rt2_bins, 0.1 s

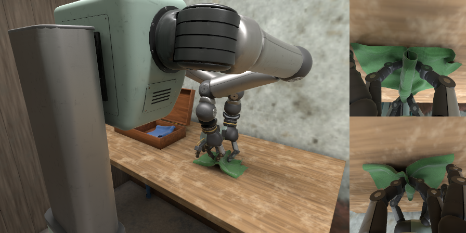R 439 -57 55, 32 -2 -95, 2 100 -2, 0, tips 0 -11 146, 23 80 145, 0 7 148, -23 78 145. L 522 -56 17, -25 -2 -97, 0 -100 2, 22, tips 0 23 143, 23 -100 131, 0 -17 145, -23 -100 131. Base. Camera -291 -475 520, 71 63 -32, 66 -75 -2

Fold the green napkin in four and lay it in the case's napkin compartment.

0 128 128 128 128 128 128 255 128 128 128 128 128 128 128 128 128 128 128 128 128 128 128 128 128 128 182 128 129 128 128 128 128 128 127 128 128 128 128 128 128 128
